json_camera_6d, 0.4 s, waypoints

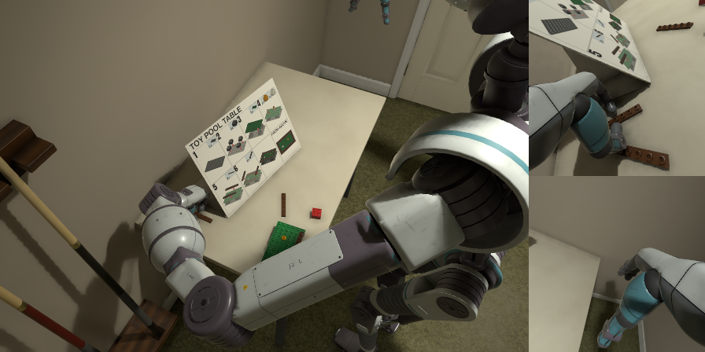R 387 -599 1402, 0 61 79, -77 -51 39, 119, tips 21 -14 152, 30 130 154, 6 130 155. L -231 132 1312, -1 60 80, -44 71 -54, 11, tips 24 -36 133, 26 -80 135, 8 -55 93. Camera 1866, 0 -61 -80
{"right": {"position": [0.387, -0.599, 1.402], "rotation": [-0.643, 0.610, -0.463, -0.766, -0.510, 0.392], "gripper": 0.119, "thumb": [0.021, -0.014, 0.152], "index": [0.030, 0.130, 0.154], "middle": [0.006, 0.130, 0.155]}, "left": {"position": [-0.231, 0.132, 1.312], "rotation": [0.896, 0.359, -0.261, -0.444, 0.713, -0.542], "gripper": 0.011, "thumb": [0.024, -0.036, 0.133], "index": [0.026, -0.080, 0.135], "middle": [0.008, -0.055, 0.093]}}

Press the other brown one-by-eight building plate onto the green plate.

{"right": {"position": [0.387, -0.600, 1.401], "rotation": [-0.642, 0.610, -0.463, -0.766, -0.510, 0.391], "gripper": 0.119, "thumb": [0.021, -0.013, 0.152], "index": [0.030, 0.130, 0.154], "middle": [0.006, 0.130, 0.155]}, "left": {"position": [-0.231, 0.131, 1.309], "rotation": [0.896, 0.359, -0.261, -0.444, 0.715, -0.539], "gripper": 0.010, "thumb": [0.024, -0.036, 0.133], "index": [0.026, -0.080, 0.135], "middle": [0.008, -0.055, 0.093]}}
